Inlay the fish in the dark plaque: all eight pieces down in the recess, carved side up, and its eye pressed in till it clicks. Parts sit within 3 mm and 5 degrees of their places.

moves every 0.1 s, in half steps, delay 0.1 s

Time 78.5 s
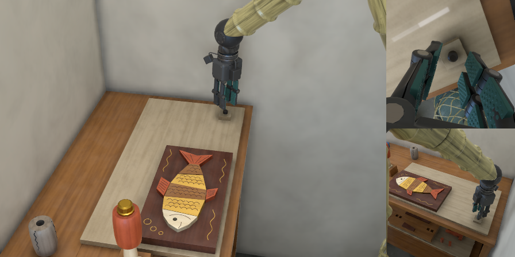C536 R530707577500600500582500557034e600574515

R501500501500500500500
R500500500500500500500
hold
R500506497
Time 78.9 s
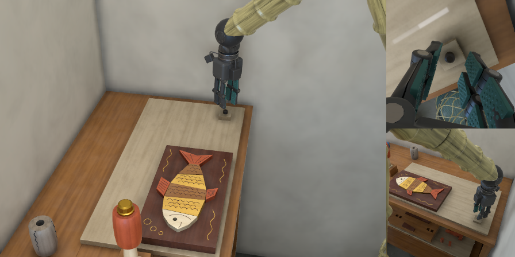C536 R530708578500600500583500556034e599574515

R503518497e489506497
R503528497
R503532497
R501530499
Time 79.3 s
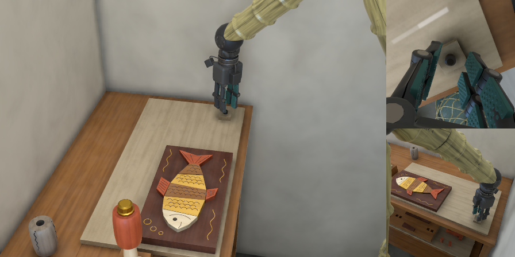C536 R531713577500600500583500556034e596575515

R500522500
R500512500500500500466
hold
hold
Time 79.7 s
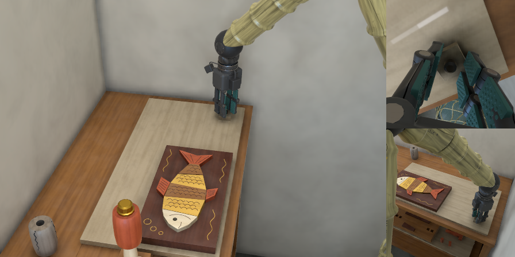C536 R531716577500600500583500556011e595576517

hold
hold
hold
R501490499
R501472499
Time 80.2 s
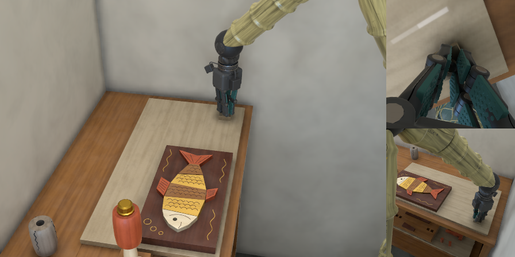C536 R531716577500600500583500556011e595576516

R497456489
R492450473
R485456449
R479470421
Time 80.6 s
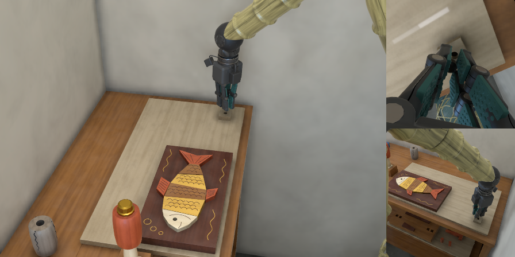C536 R529707573500600500583500556011e600574509

R471484400
R468494392
R465500389
R467500388e506516428
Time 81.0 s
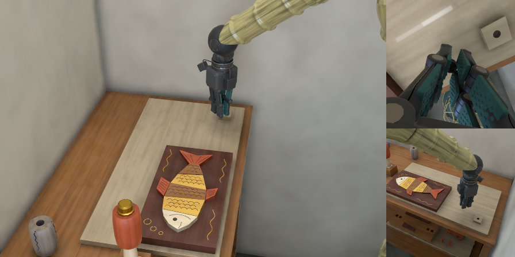C536 R522704549501600501583499556011e602576493

R467500388e507518429
R467500388e507518435
R468500389e507518438
R465500389e507520440
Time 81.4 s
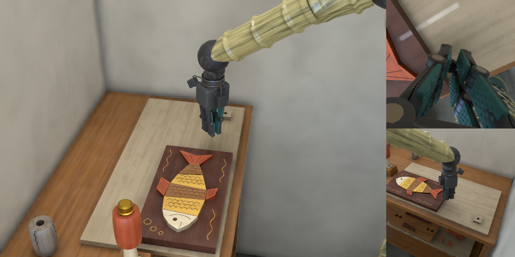C536 R516704528501600501583499556011e603580477

R467500388e506524442
R467500388e507524443
R467500388e505512469
R465500389e501506487
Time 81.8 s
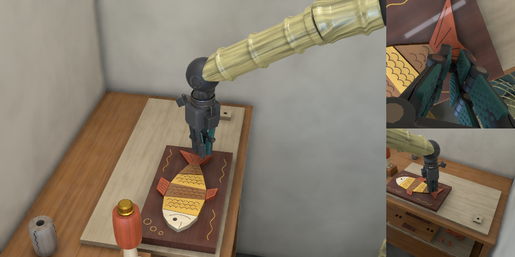C536 R508704503501600501583499556011e605585466

R467498390e499500501
R465498389e493502507
R465498389e489506500
R465500389e484512496
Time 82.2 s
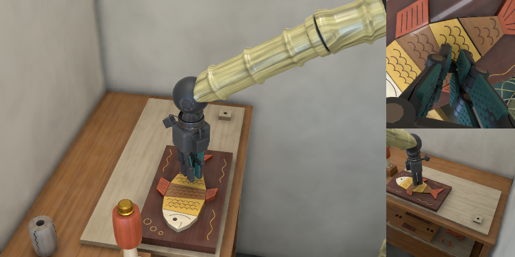C536 R500704476501600501583499556011e603587464

R468502395e480512498
R473506407
R479510430e483518489
R485512455e483508509
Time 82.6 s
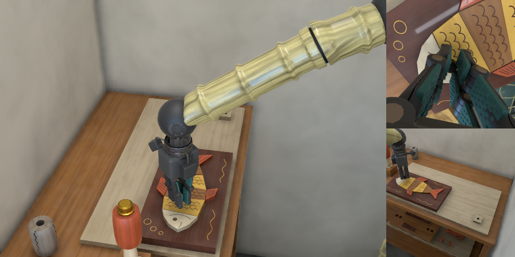C536 R494706456501600501583499556011e599591462

R492508479e485498519
R496502493
R500500497
hold
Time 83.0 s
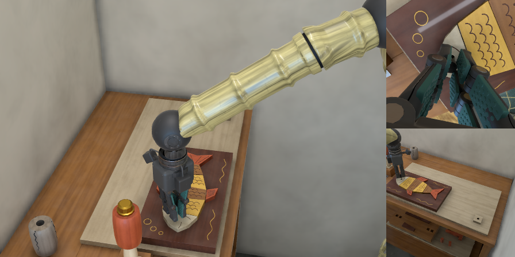C536 R492707453500600500583500556010e597591464

hold
R502504504
R502508504
R500510503
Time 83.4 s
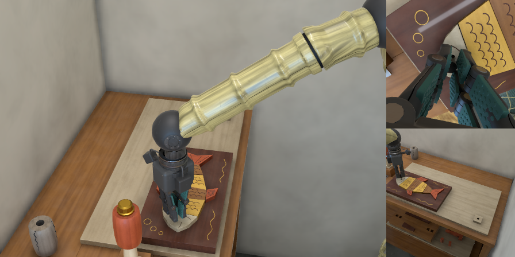C536 R493707453500600500583500556010e597591464

R500508500
R500510500
R500510500
R500512500
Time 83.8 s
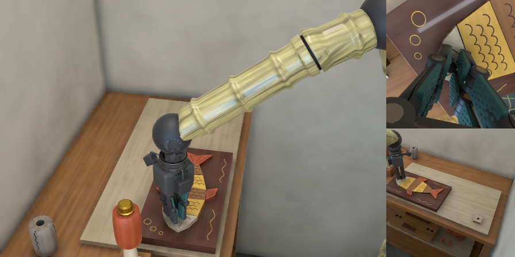C536 R493710454500600500583499556010e596591464

R500516500
R500518500
R500520500
R500518500500500500500
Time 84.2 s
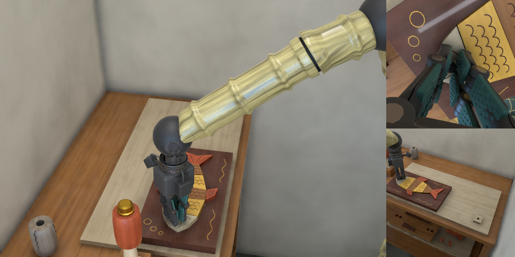C536 R493711454500600500583500556010e595592464

R500514500
hold
hold
R500504500
R500498500500500500519
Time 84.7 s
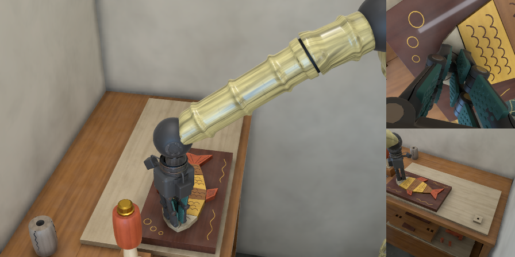C536 R493712454500600500583500556010e595592464

R500496500
hold
hold
R501496501500500500504
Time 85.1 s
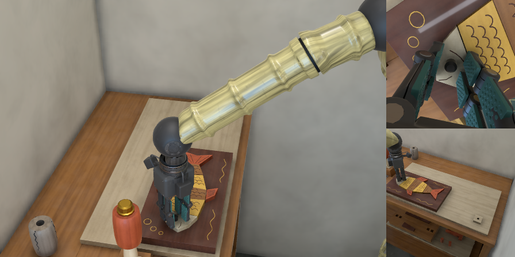C536 R492711454500600500583500556032e595592464

R501480501
R501460499500500500526
R501434499
R500416500500500500525
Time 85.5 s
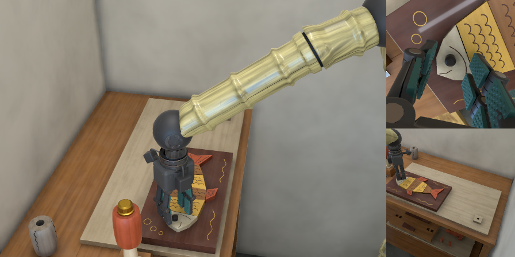C536 R493701454500600500583500556063e599589465

R500410500
R500418500
R499440499
R501464499
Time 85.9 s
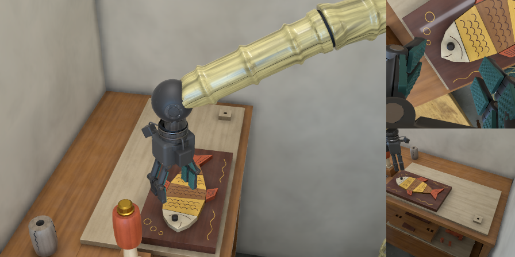C536 R493686454500600500583500556070e604584467

R500484500
R500494500
hold
hold
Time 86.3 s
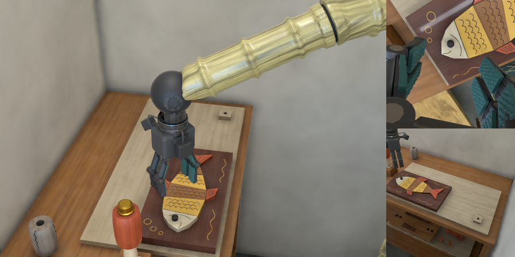C536 R493684454500600500583500556070e604584467

hold
hold
hold
hold
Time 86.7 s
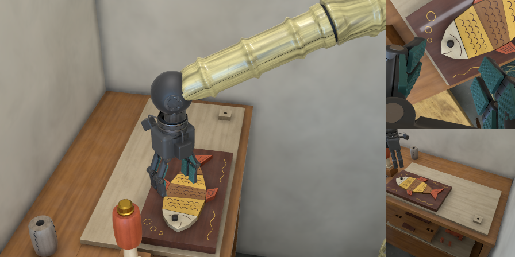C536 R493684454500600500583500556070e604584467

hold
hold
hold
hold
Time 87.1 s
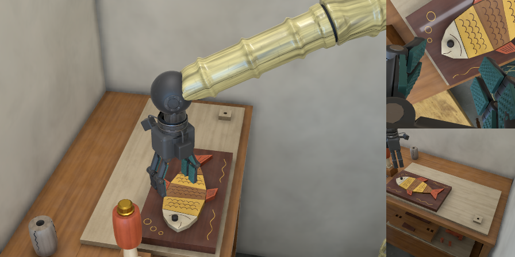C536 R493684454500600500583500556070e604584467

done
